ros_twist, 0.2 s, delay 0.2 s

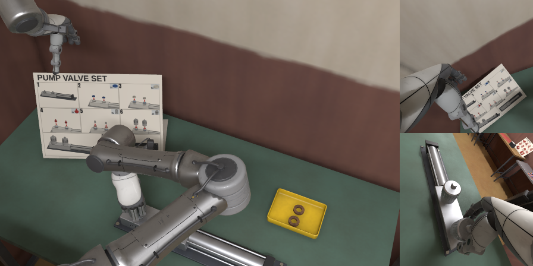R 493 -235 116, 26 13 -96, -88 -38 -29, 59, tips 12 13 134, 26 88 135, 7 88 135, -11 43 71. L 695 -44 480, 0 0 -100, -100 0 0, 104, tips 9 10 133, 25 -112 135, 6 -113 135, -11 -113 131. Camera -149 -529 1227, 64 10 -76, 15 -99 -1

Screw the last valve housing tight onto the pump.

right_twist: {linear: {x: 0.000, y: 0.000, z: 0.000}, angular: {x: 0.00, y: 0.00, z: 1.52}}
right_gripper: {position: 0.058}
right_thumb: {thumb_x: 0.000, thumb_y: 0.000, thumb_z: 0.000}
right_index: {index_x: 0.000, index_y: 0.000, index_z: 0.000}
right_middle: {middle_x: 0.000, middle_y: 0.000, middle_z: 0.000}
right_ring: {ring_x: 0.000, ring_y: 0.000, ring_z: 0.000}
left_twist: {linear: {x: 0.000, y: 0.000, z: 0.000}, angular: {x: 0.00, y: 0.00, z: 0.00}}
left_gripper: {position: 0.104}
left_thumb: {thumb_x: 0.000, thumb_y: 0.000, thumb_z: 0.000}
left_index: {index_x: 0.000, index_y: 0.000, index_z: 0.000}
left_middle: {middle_x: 0.000, middle_y: 0.000, middle_z: 0.000}
left_ring: {ring_x: 0.000, ring_y: 0.000, ring_z: 0.000}
